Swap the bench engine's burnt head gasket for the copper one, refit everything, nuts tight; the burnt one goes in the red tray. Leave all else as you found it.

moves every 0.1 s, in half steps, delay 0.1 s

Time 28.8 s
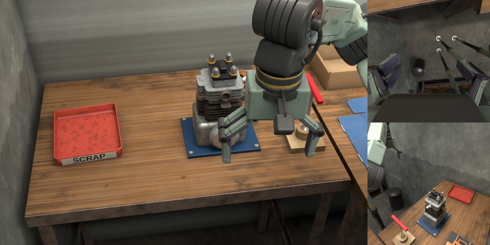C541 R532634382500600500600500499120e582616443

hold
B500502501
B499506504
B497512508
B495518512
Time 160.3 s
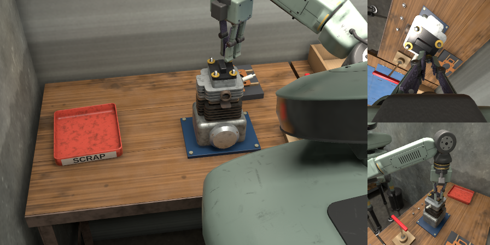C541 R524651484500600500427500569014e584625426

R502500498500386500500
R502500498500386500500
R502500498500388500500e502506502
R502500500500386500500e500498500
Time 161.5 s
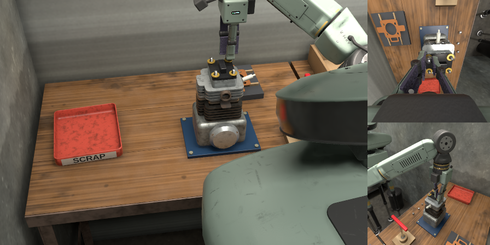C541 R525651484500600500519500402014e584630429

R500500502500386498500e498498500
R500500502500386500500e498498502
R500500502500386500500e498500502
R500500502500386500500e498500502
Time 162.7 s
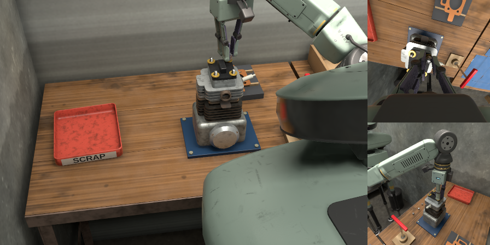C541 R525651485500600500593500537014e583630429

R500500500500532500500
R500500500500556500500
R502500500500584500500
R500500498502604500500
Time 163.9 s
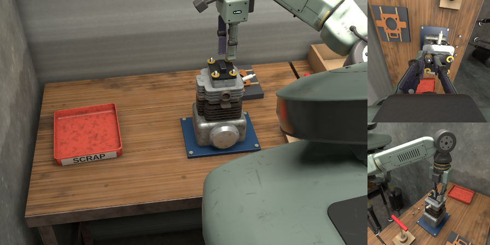C541 R525651484500600500510500400021e583621423

R498500500500614500500e502506502
R500500500500614500500
R500502500500614500500e503508503
R500500500502614500500
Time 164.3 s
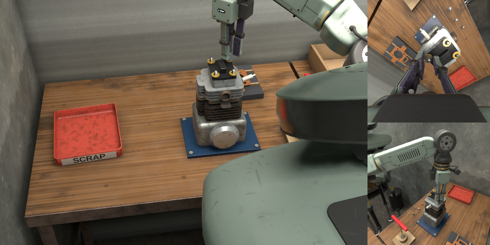C541 R525651484500600500434500425021e583621423

R500502500500614500500e502506502
R500500500500616500500e500502500
R500500500500614500500e500502502
R500500500500612500500e500498498
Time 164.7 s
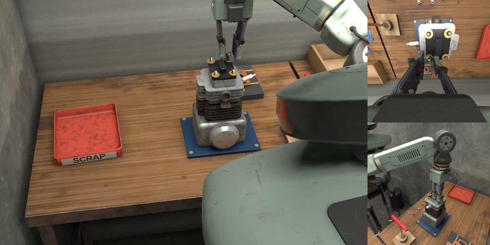C541 R525651484500600500400500500021e584621423

R500500500500614500500e500502500
R500500500500612500500e500500500
R498500500500616500500e500502502
R498500500502614500500e500500500
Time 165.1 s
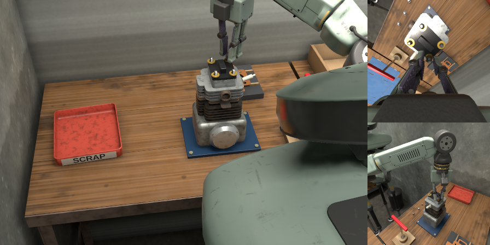C541 R525651484500600500432500573021e583621423

R498500502500606500500
R498500502500594500488e497490495
R498500500500562500500
hold
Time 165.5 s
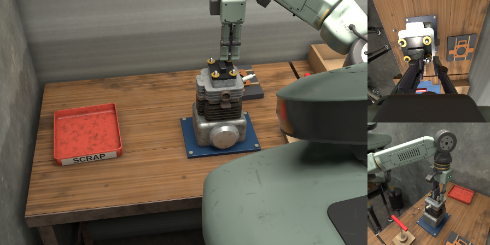C541 R524651484500600500503500600021e583620423

R500500500500482500500
R500500500500448500500
R500500500500418500500
R498500498500398500500
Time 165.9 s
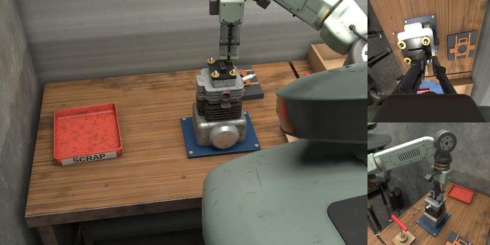C541 R525651484500600500496500600014e583621423

R499500496500388500500
R499500496500384500495e502532519
R501500496498384500500
R501500496498384500500
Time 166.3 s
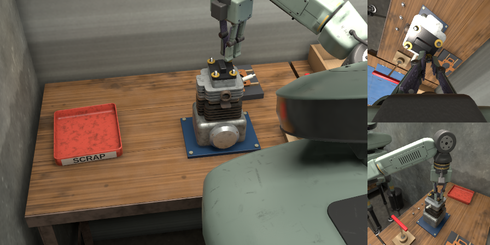C541 R524651484500600501428500569013e584626426

R501500496498386500500
R503500497498384500500e501510504
R503500497498386500500e502500498
R505500497500388500500e502498498
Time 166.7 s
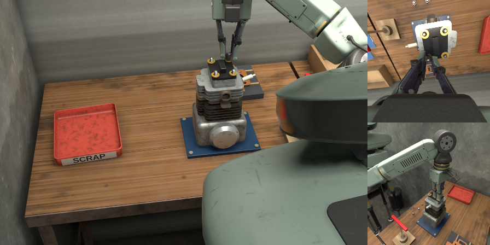C541 R524651484500600500400500491013e584630429

R504500499500386498500e502500498
R504500499500384498500e500500500
R504500501498384498500e500500500
R506500501498384498500e500498498
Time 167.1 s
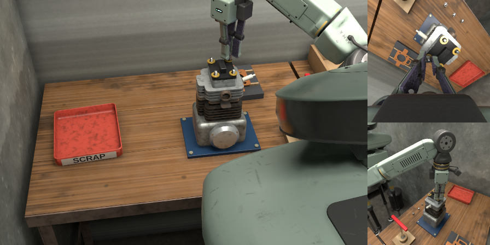C541 R525651484500600501439500421013e584630429

R503500503500386500500e500498500
R503500503500384500500e500500500
R503500505500384498500e498500500
R503500505500386498500e498498500
